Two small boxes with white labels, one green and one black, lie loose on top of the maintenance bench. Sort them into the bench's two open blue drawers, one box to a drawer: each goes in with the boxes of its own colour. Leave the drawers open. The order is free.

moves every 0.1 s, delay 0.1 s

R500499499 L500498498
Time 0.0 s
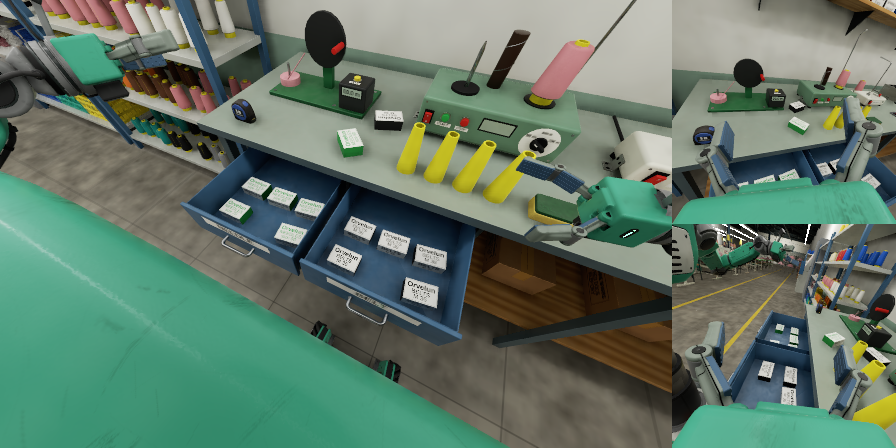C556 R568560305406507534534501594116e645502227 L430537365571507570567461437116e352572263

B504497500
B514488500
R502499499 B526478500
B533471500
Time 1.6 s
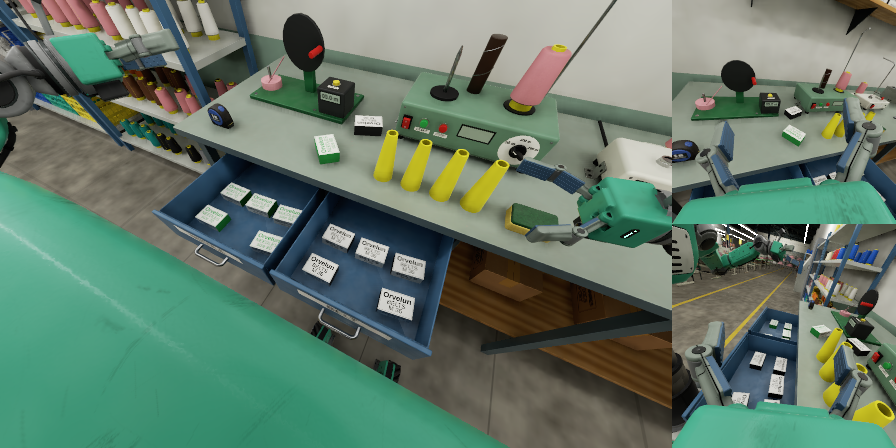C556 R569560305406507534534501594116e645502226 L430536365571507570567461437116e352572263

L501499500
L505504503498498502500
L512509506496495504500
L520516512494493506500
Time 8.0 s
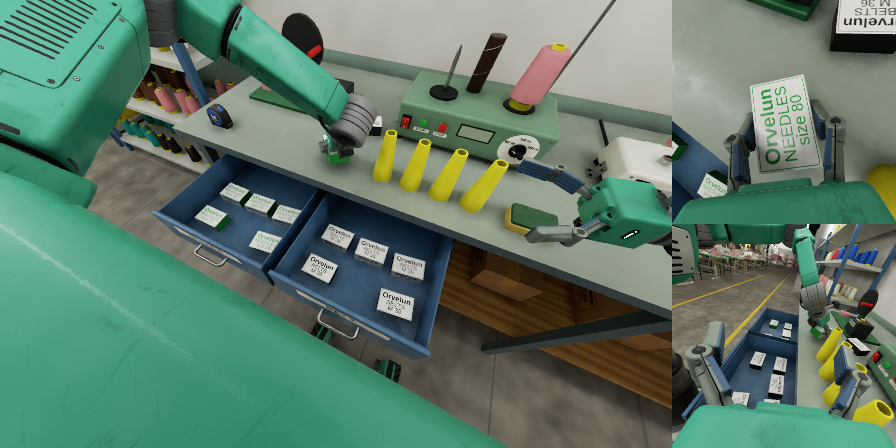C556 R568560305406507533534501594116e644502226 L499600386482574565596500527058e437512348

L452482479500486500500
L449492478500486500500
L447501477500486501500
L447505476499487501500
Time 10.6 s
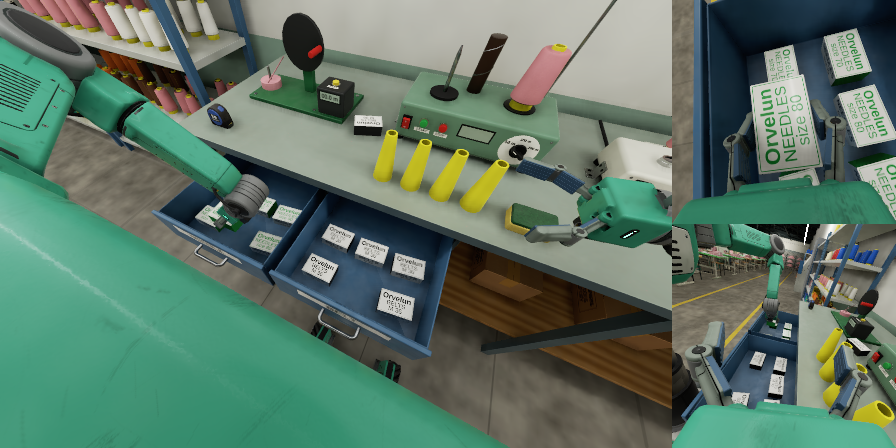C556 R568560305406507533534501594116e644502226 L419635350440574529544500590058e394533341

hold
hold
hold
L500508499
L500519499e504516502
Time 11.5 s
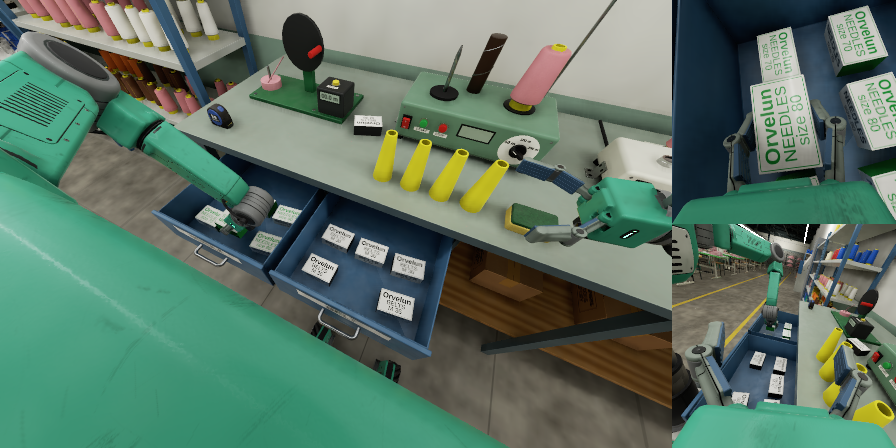C556 R568560305406507533534501594116e644502226 L419646350440574529544501590058e396543342

L501517500e502517498
L500510499
hold
L500500499
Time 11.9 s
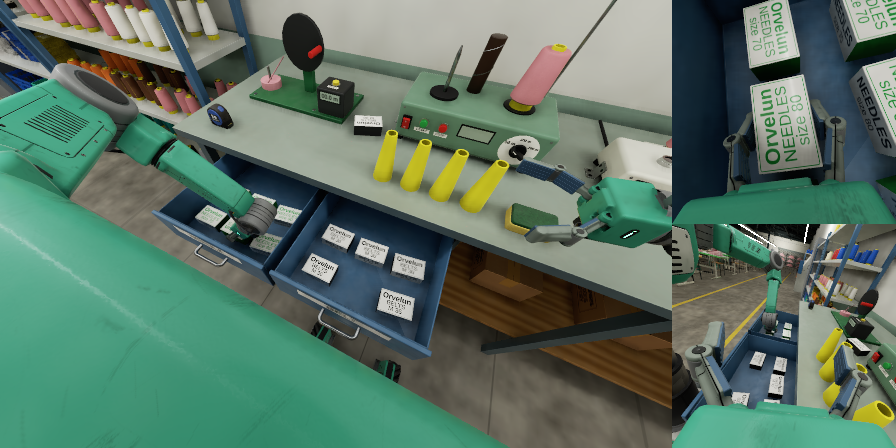C556 R568560305406507533534501594116e644502226 L419656350440575529544500590058e397550341

hold
hold
L500498499500500500532
hold
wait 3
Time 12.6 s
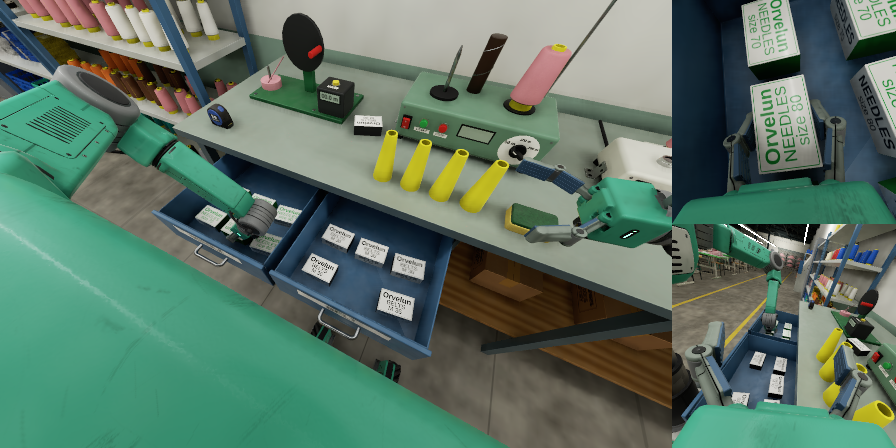C556 R568560305406507533534501594116e644502226 L419656350440575529544500590060e397551341

hold
hold
hold
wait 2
L502488500500502500500
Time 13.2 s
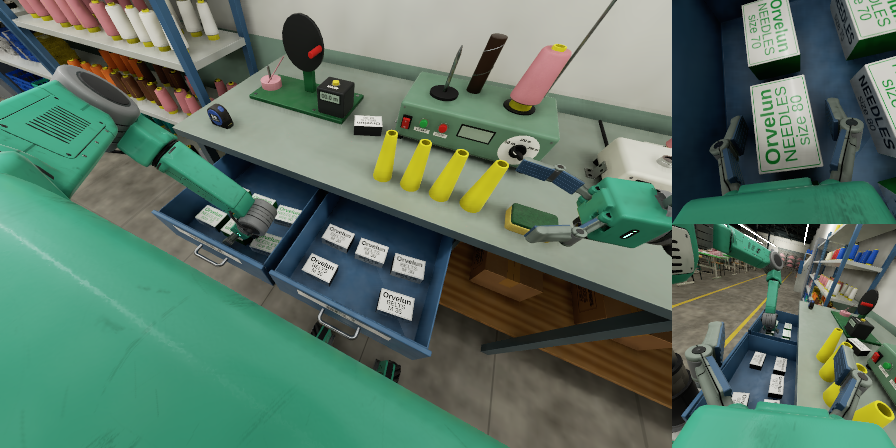C556 R568560305406507533534501594116e644502226 L419656350440575529544500590090e397551341

L505477502500504500500
L508465505500506500500
L510457506500508499500
L512449508500510499500
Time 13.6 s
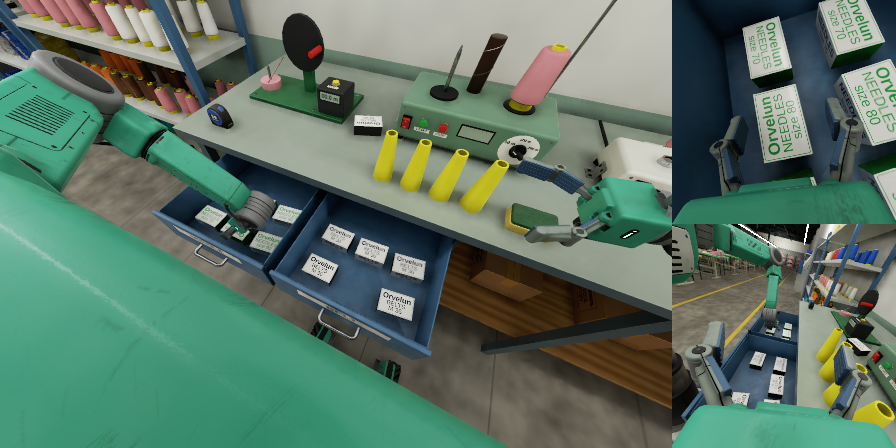C556 R568560305406507533534501594116e644502226 L422646352443575533550500587090e395546341

L513445508500511499526
L514443509500512500500
L514443509499512500500
L517444511499512500500
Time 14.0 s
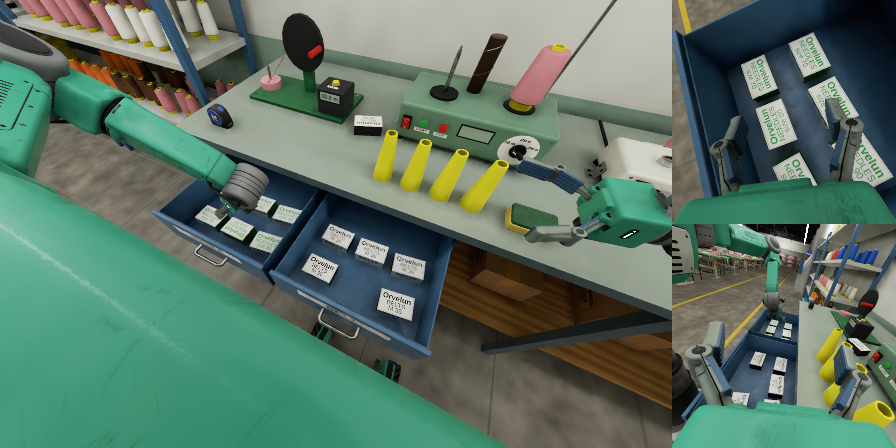C556 R568560305406507533534501594116e644502226 L427624355450576541563500578090e387534338

L521446514499512499500
L528451519500512500500
L534458523500513500500
L541468527499513500500
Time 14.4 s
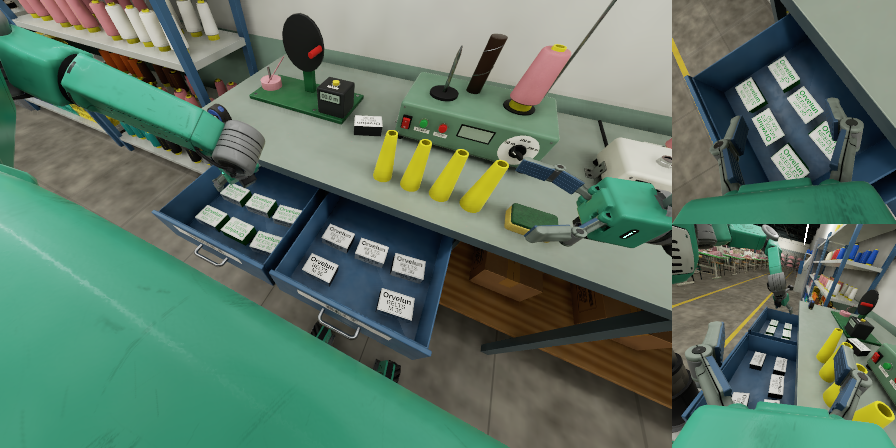C556 R568560305406507533534501594116e645502226 L436604362458577548575500566094e383524334

L545477529499512500500
L547482531499512499500
L548484531499512499500e533491514
L548485531500512499500
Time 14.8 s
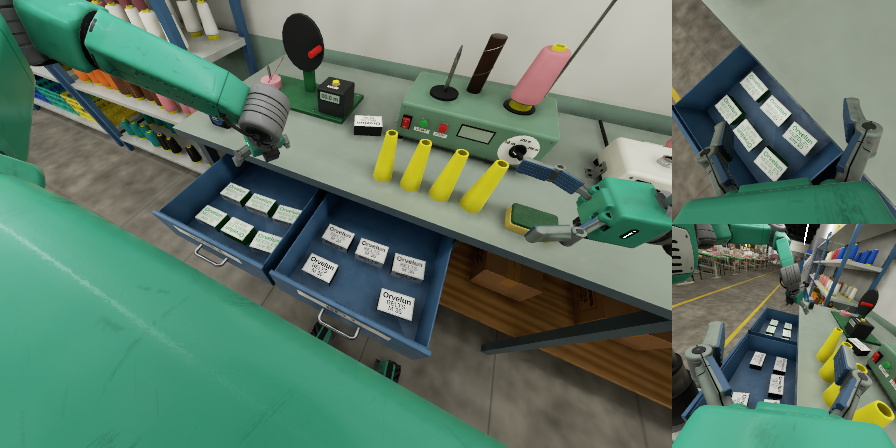C556 R568560305406507533534501594116e644502226 L454595375468578553586501551116e394516339

L547486530500512499500
L547485531500512499500
L547485531499512499500
L547486531499512499500
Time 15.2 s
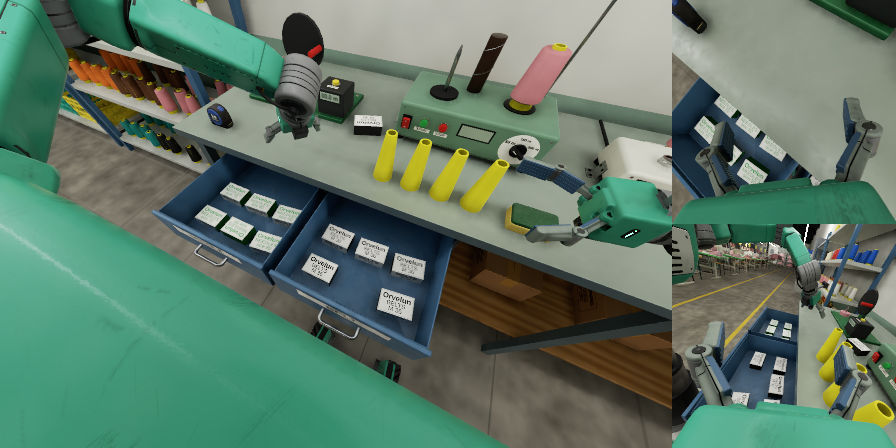C556 R568560305406507533534501594116e644501226 L474590388477579557593501537116e408513344

L547486531499512499500
L547486531500511499500
L547486532500511499500
L546486532500512499500
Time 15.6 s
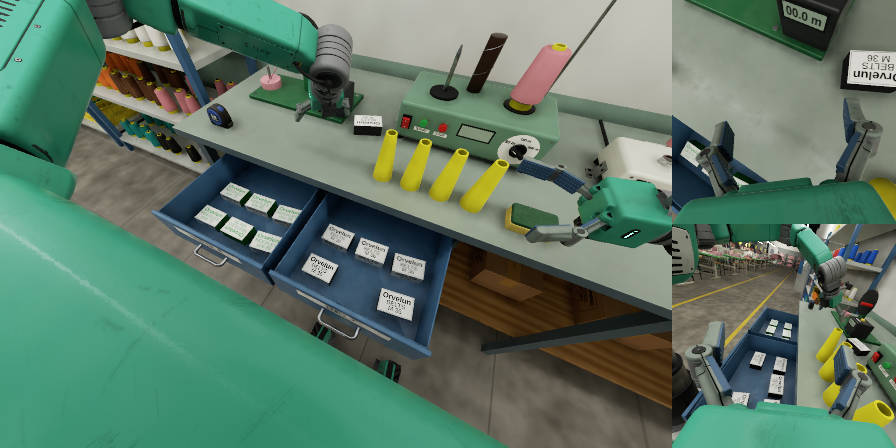C556 R568560305406507533534501594116e644501226 L493584401487580558598501522116e422511347

L546486531499512499500
L546486531499512499500
L545486531500512499500
L539488527500510499500
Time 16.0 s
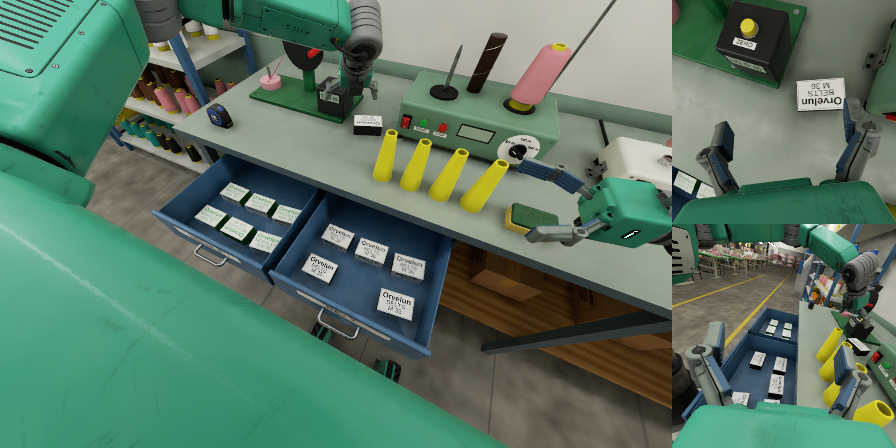C556 R568560305406507533534501594116e644501226 L513579415497582558600500505116e437512348

L532489522500508499500
L523492516500506499500
L515494511501505499500
L507497506
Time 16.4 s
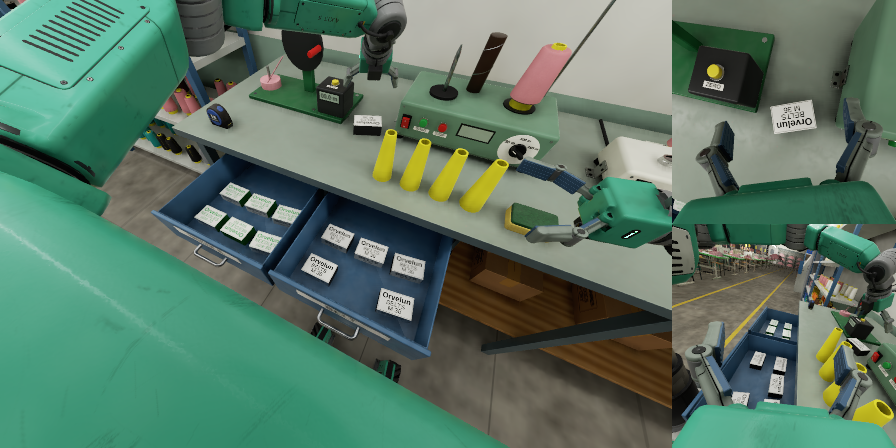C556 R568560305406507533534501594116e644501226 L525576423504582557600500494116e451516347

hold
L498499499500500500500
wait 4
L497499499
L496499499
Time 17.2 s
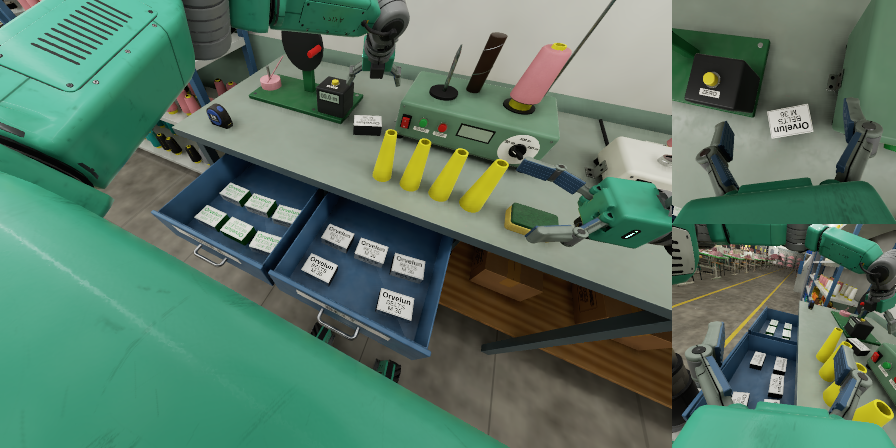C556 R568560305406507533534501594116e644501226 L527575424505582557600500493116e453517347

hold
hold
hold
L499509499
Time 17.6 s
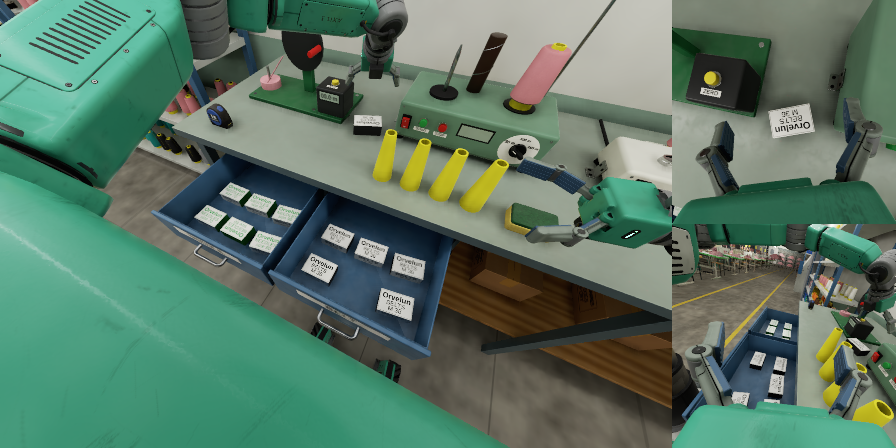C556 R568560305406507533534501594116e644501225 L526575424505582557600500493116e452517347

L499520499
L499532499
L499538500
L498543499
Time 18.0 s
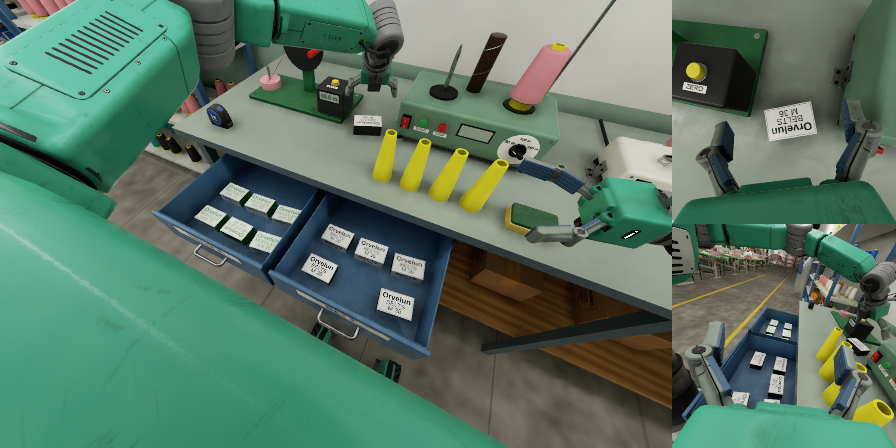C556 R568560305406507533534501594116e644501226 L526585424505582557600500493116e453520348

L498543499
L498538499500499500500
L499531499
L499521499
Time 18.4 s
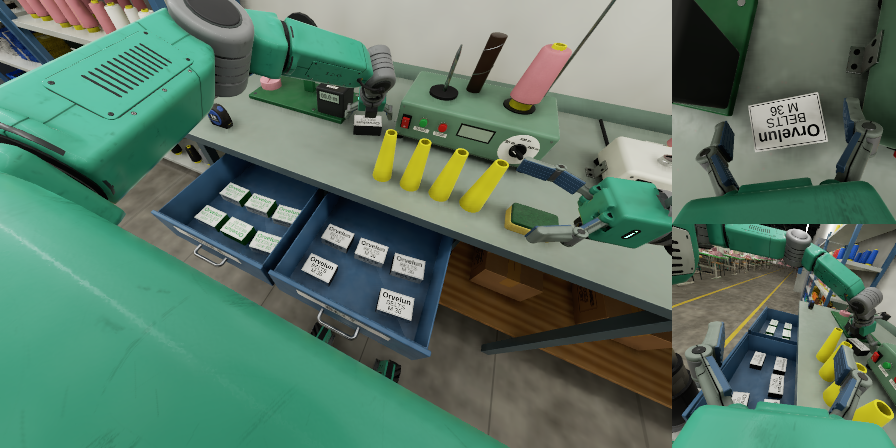C556 R568560305406507533534501594116e644501225 L526602424504582557600500493116e456530348

L499514499
L498506499
hold
hold
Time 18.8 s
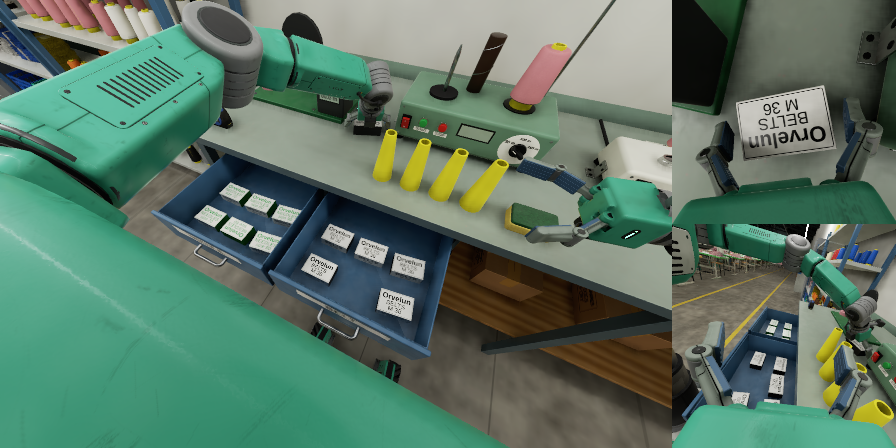C556 R568560305406507533534501594116e644501225 L526608424504582557600500493116e458534348

hold
L498498499500500500474
hold
hold
hold
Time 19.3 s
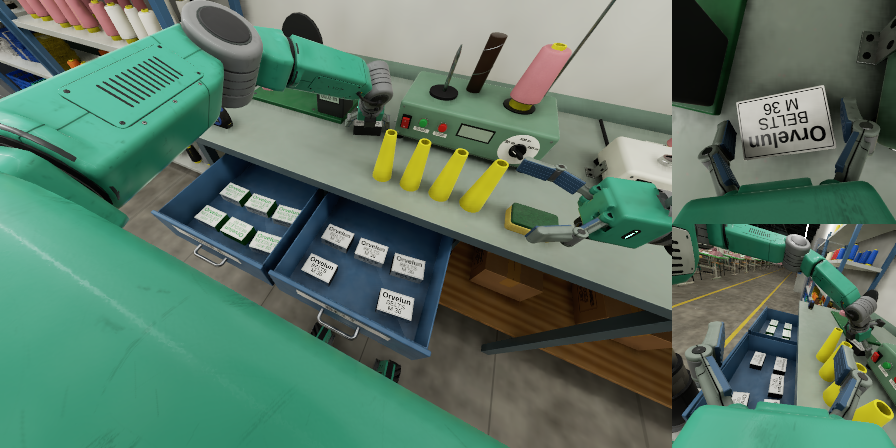C556 R568560305406507533534501594116e644501225 L526608424504582557600500493104e458534348

hold
hold
hold
L499498499501500500494
hold
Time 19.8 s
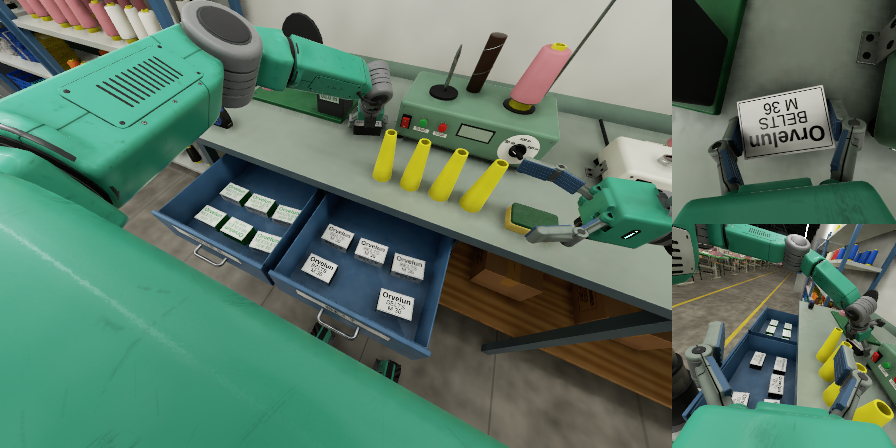C556 R568560305406507533534501594116e644501226 L526608424504582557600500493094e458534348

hold
hold
hold
hold
L499491499500502500500
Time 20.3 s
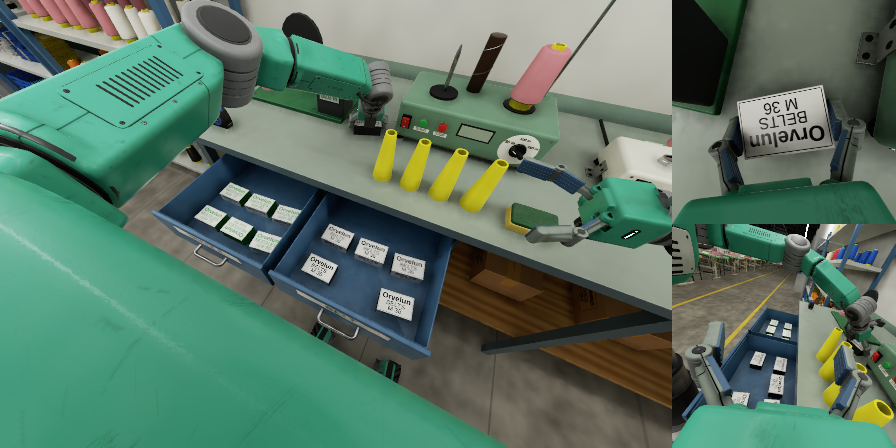C556 R568560305406507533534501594116e644501226 L526608424504582558600500493093e458534348

L499481499500505500500
L498468499500508500500
L499460498500510500500
L499450499500512499500
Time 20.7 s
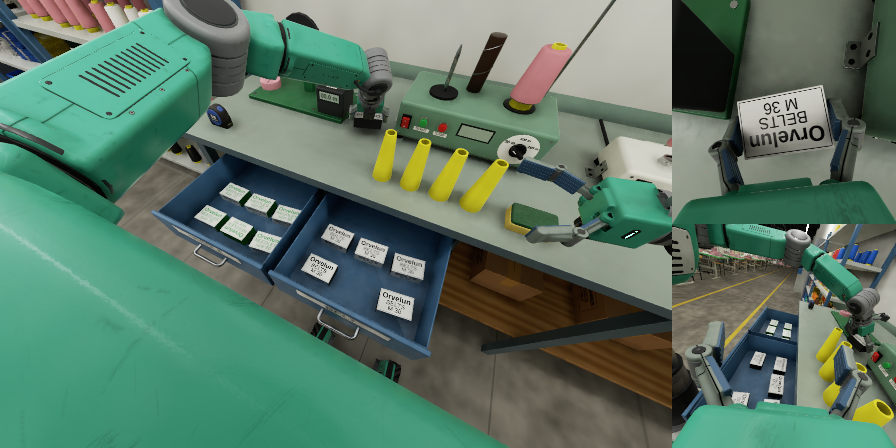C556 R568560305406507533534501594116e644501225 L526600424508581557599500485093e454530348

L499444499499514500500
L499440500499515500500
L499440498500515500500
L499441493500517499500
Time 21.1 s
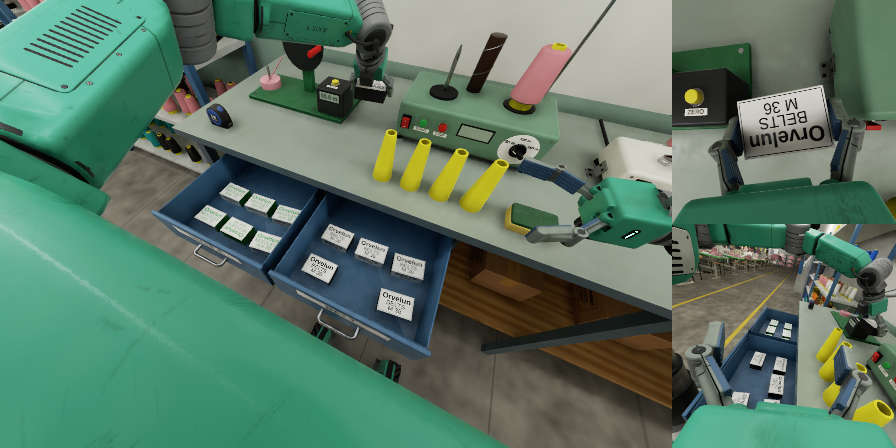C556 R568560305406507533534501594116e644501225 L527577424519582554594500466093e446519349

L498445487500518500500e481486499
L496457474500519500500e475490500
L495473460500519500500e469491499
L494490449500518500500
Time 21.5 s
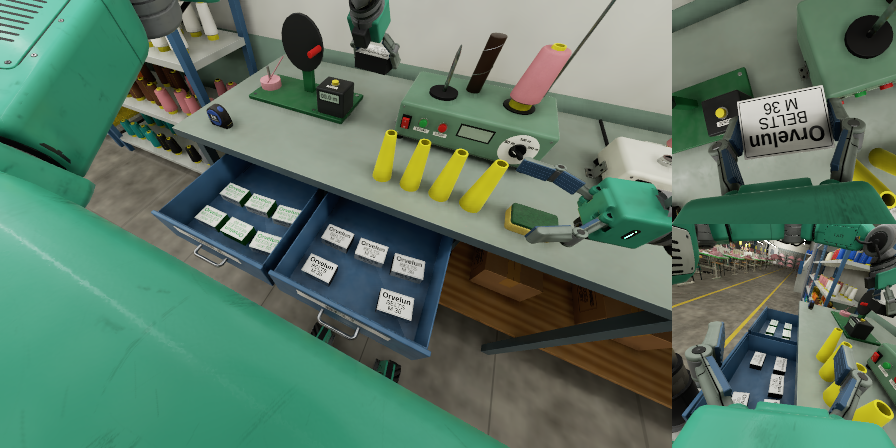C556 R568560305406507533534501594116e644502226 L526558417533582548582500443093e436511348

L494502444499517500500
L494509442499516500500
L494511441499516500500
L494512441499515500500
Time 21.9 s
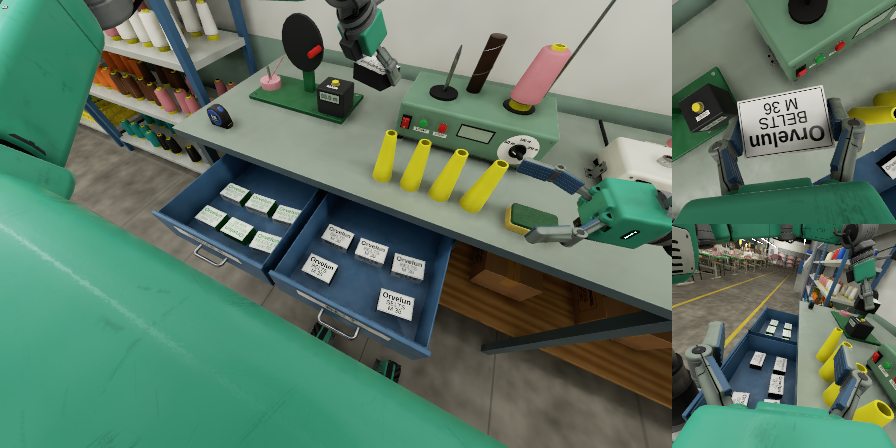C556 R568560305406507533534501594116e644502226 L524559395543581539567501425093e422509346

L494512441499515500500
L494512441499515500500
L494512441499516500500
L494512441499516501500e487508499
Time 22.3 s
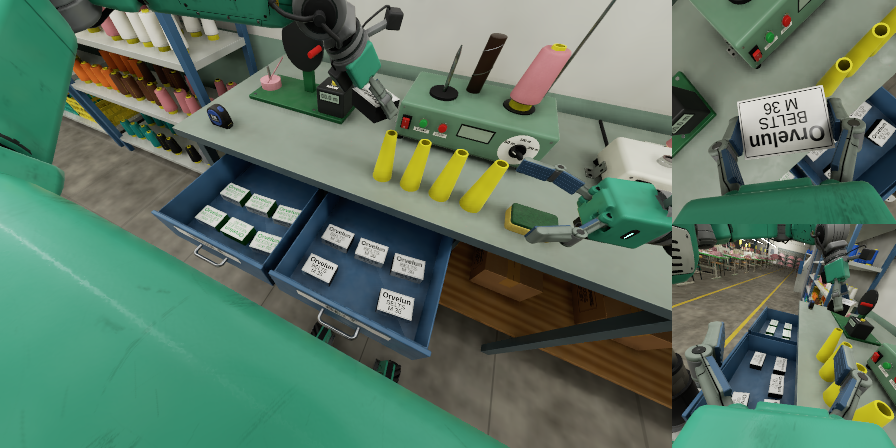C556 R568560305406507533534501594116e644502226 L522563371551581529549501413093e412510345

L493513441499516501500
L494518443499516500500
L494524446499516500500
L495532450499516500500
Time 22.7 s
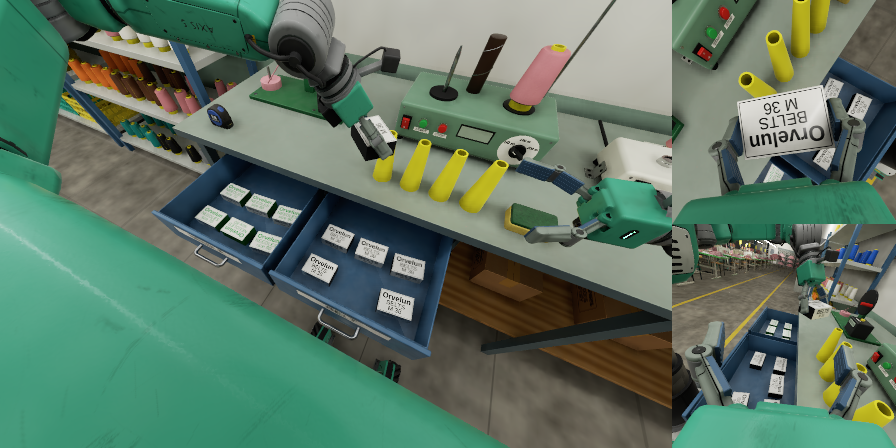C556 R568560305406507533534501594116e644502226 L520570348555582517528501404093e406512344

L495538455499516500500
L496543461499516500500
L496547466499516500500e508527506
L496549469500516500500e509531506
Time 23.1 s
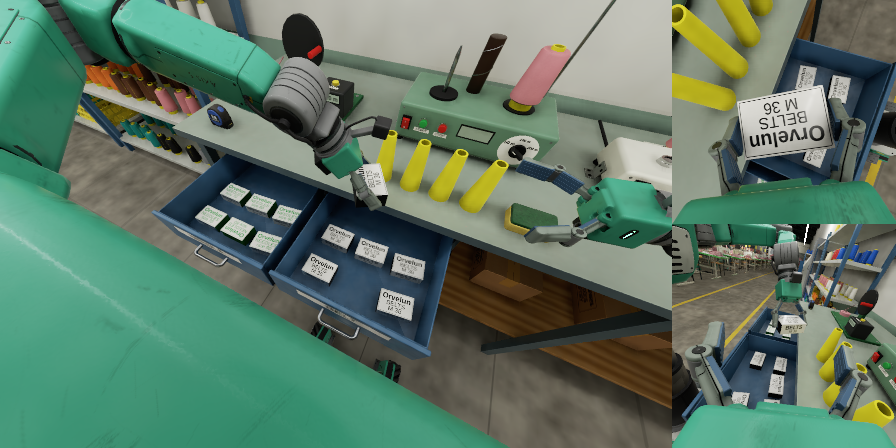C556 R568560305406507533534501594116e644502226 L519586331557582503506500400093e407519346

L495550470500516500500
L496549470500515500500
L496549470500515500500
L496550470500515500500
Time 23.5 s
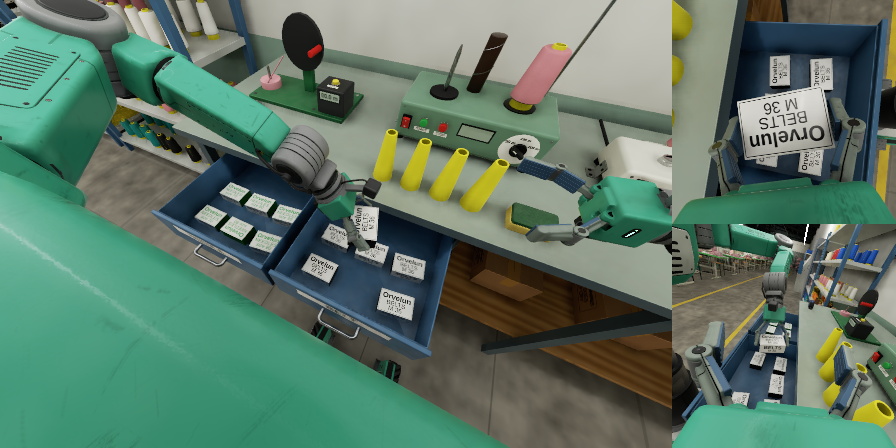C556 R568559305406507533534501594116e644501226 L518607319557582490483500401093e411530348

L496548471500515500500
L496544473500514500500e517526502
L496538477500512500500e517524500
L497530482500509500500e514518500
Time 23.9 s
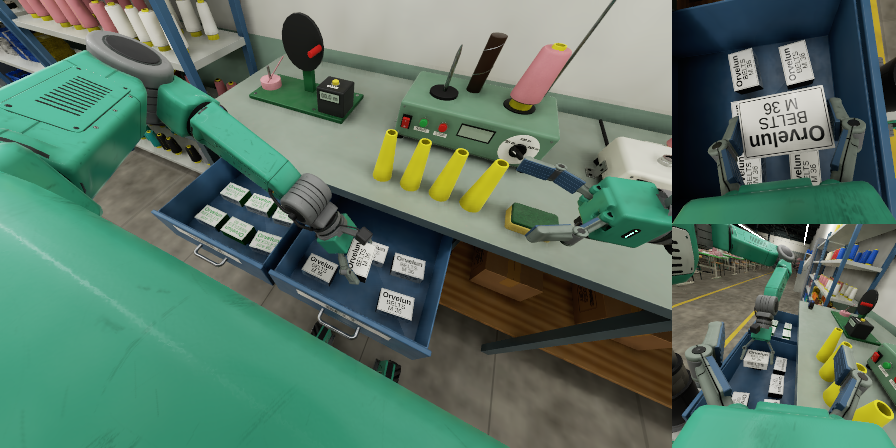C556 R568560305406507534534501594116e644502226 L516627308553582479463500407093e418542349

L498522487500507500500e512513500
L498511492e507506500
Le504501500
hold
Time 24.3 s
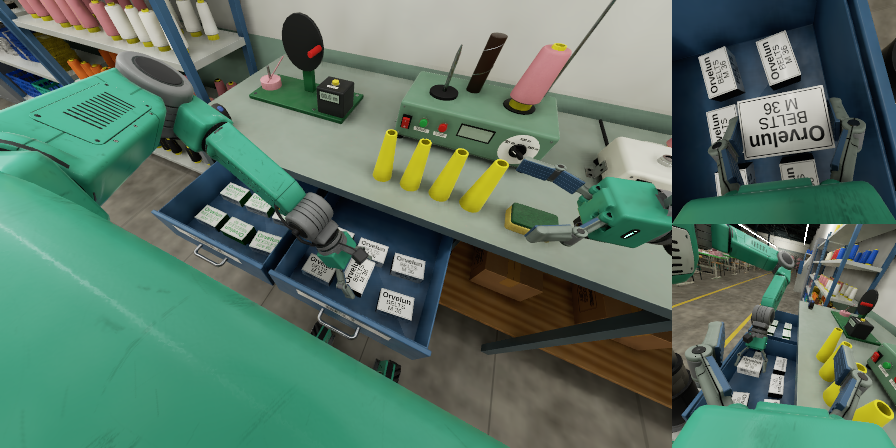C556 R568560305406507533534501594116e644502226 L516635303551582474456500410093e422549349

hold
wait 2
L500498500
L501498500
hold
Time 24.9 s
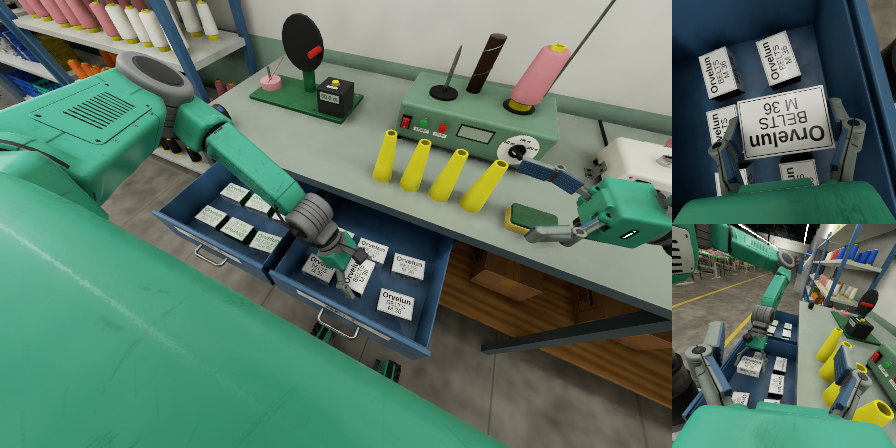C556 R568560305406507533534501594116e644502226 L516635303551582474456500410093e422548349

hold
hold
L499508499
L499520498
L499532498
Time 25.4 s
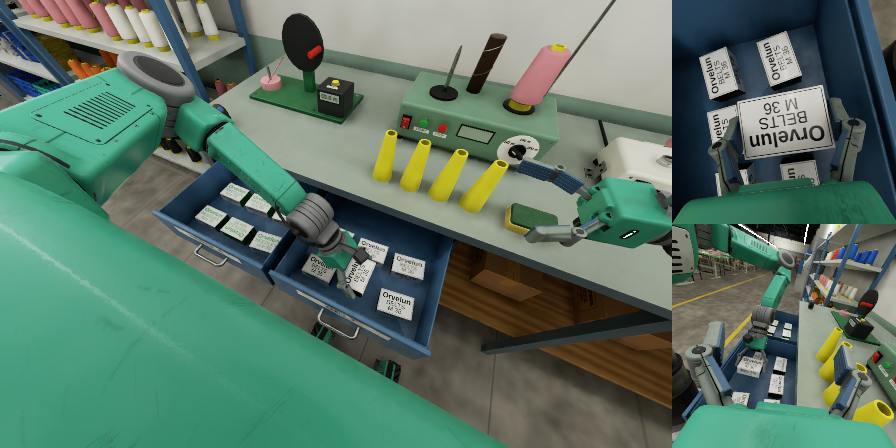C556 R568560305406507533534501594116e644502226 L516636303551582474456500410093e422549349

L499537499501500500500
L499534499
L499528498
L499518499
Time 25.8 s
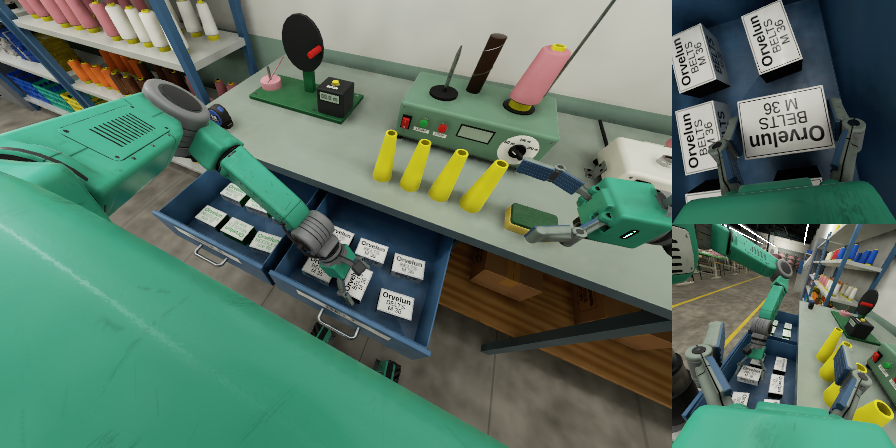C556 R568560305406507533534501594116e644502226 L516651303551582475456500410093e425559347

L499510499
L500503500
hold
L499499499
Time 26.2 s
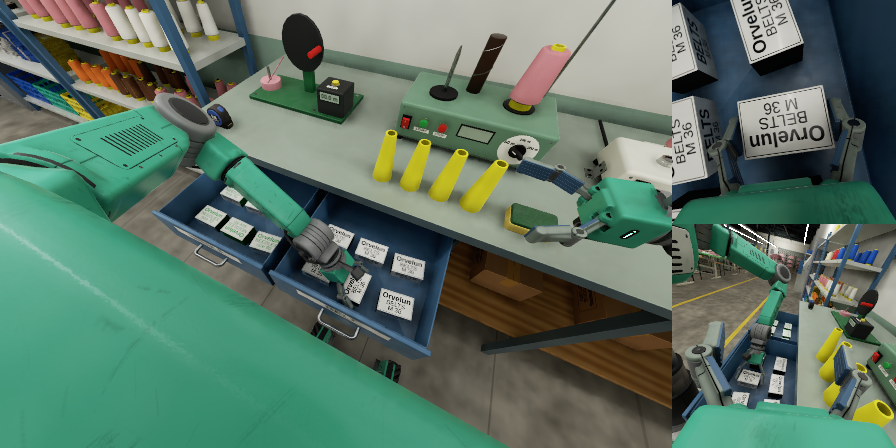C556 R568560305406507533534501594116e644502226 L516656303551582475456500410093e426563346

hold
L499499499500500500513
hold
hold
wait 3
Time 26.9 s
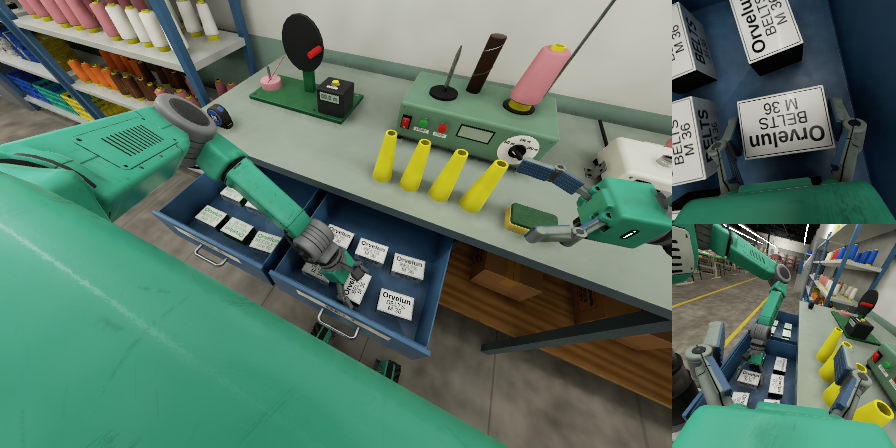C556 R568560305406507533534501594116e644502226 L516657303551582475456500410102e426563346

L499497500
L497489500
L495479501e492488503
L492468502e489478505
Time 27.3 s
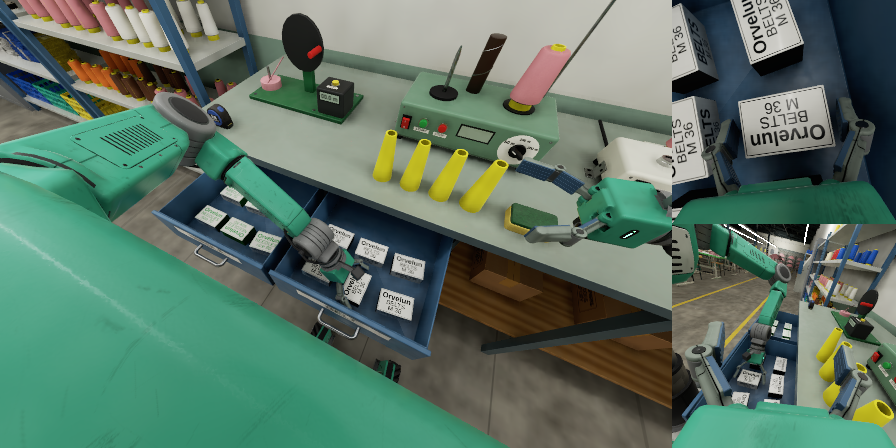C556 R568560305406507533534501594116e644502226 L516655303551582475456500410106e425562346

L490460504e487469506
L488453504
L487450504
L486448505
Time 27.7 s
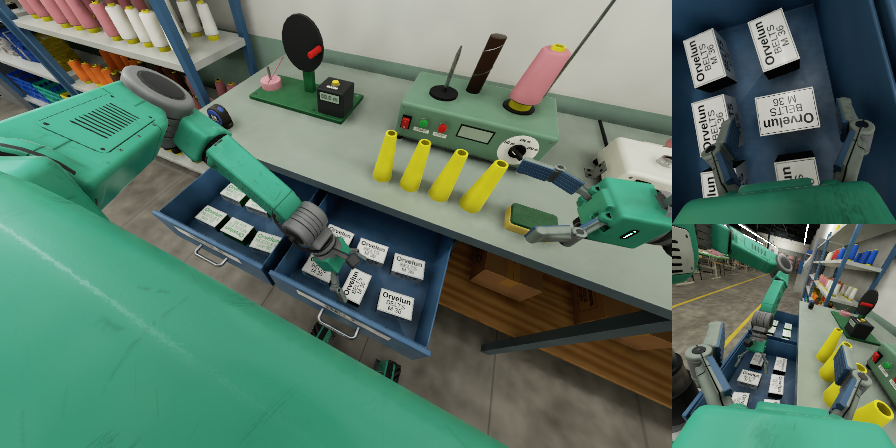C556 R568560305406507533534501594116e644502226 L512640305552582475456500410106e419551348

L485449505
Re499500502 L486453505e481458496
L488459504
L490467504
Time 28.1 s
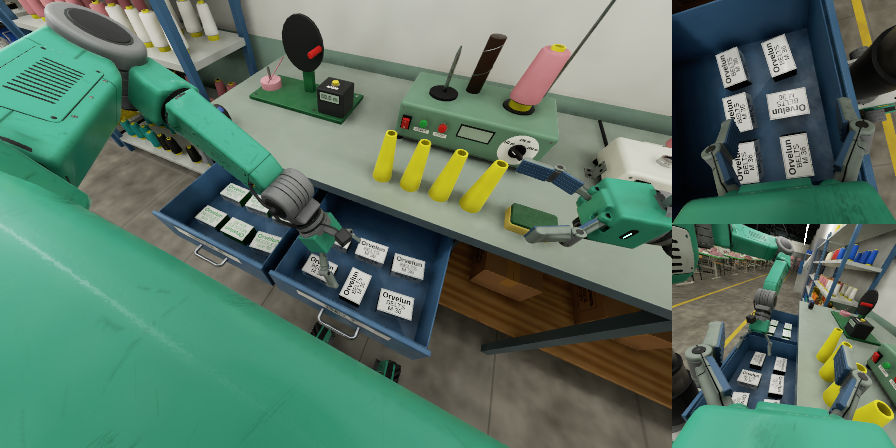C556 R568560305406507533534501594116e644502226 L506620307552582475456501410106e410533348

L493475503
L497487501
L499495500
hold
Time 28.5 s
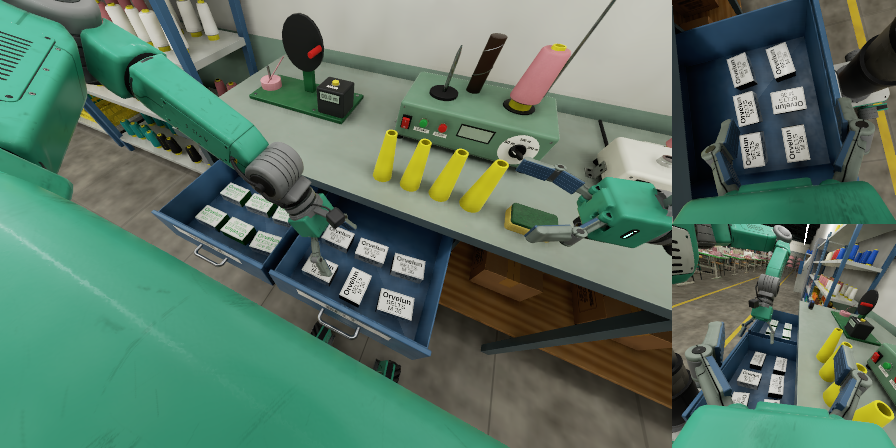C556 R568560305406507533534501594116e644501226 L504609309551582475456500410106e406523346

hold
hold
hold
hold
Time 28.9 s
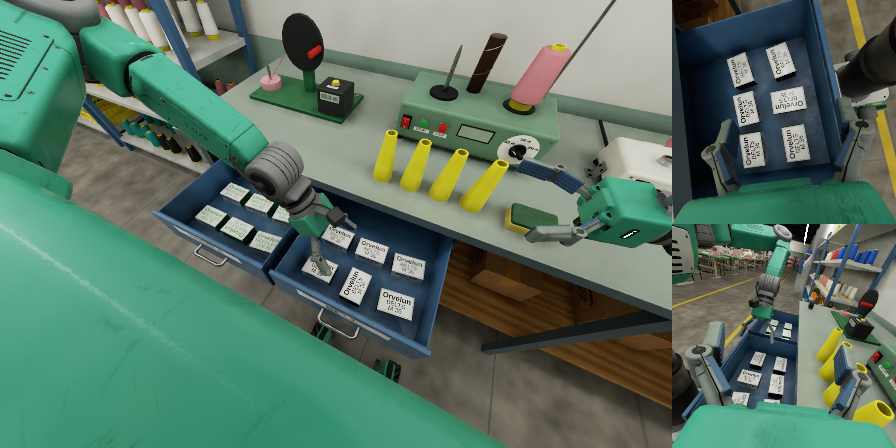C556 R568560305406507533534501594116e644501226 L504609309551582475456500410106e406523346

hold
hold
hold
hold
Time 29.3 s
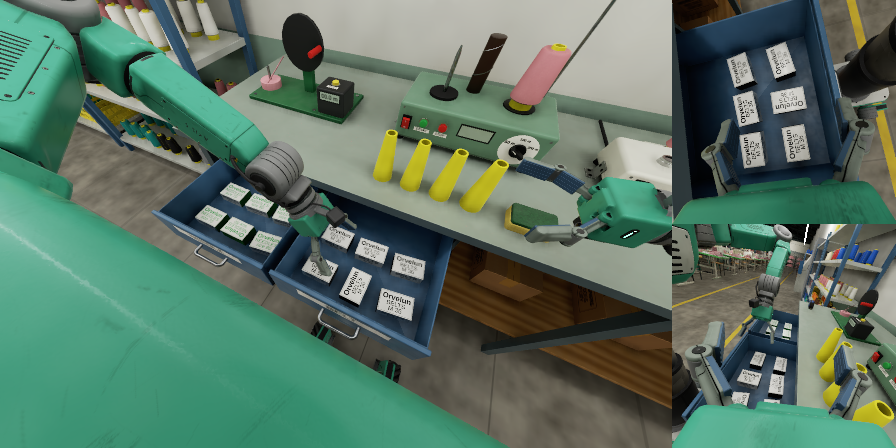C556 R568560305406507533534501594116e644501226 L504609309551582475456500410106e406523346

done
